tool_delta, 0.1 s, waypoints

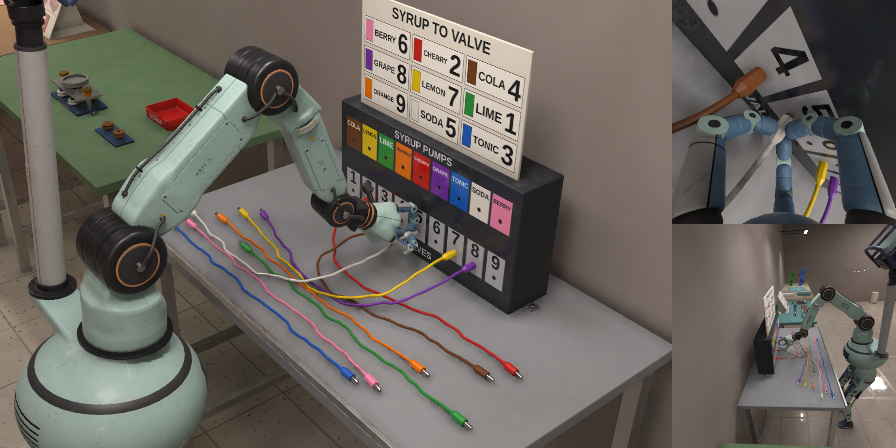R 165 1030 1642, 69 56 46, 72 -42 -56, 11, tips 0 -16 132, 9 5 129, -13 7 132. Base. Camera 1101, 0 52 85, 100 0 0

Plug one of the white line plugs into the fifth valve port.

R500501501500500500489t500503499i499499499m503497498 B500500500
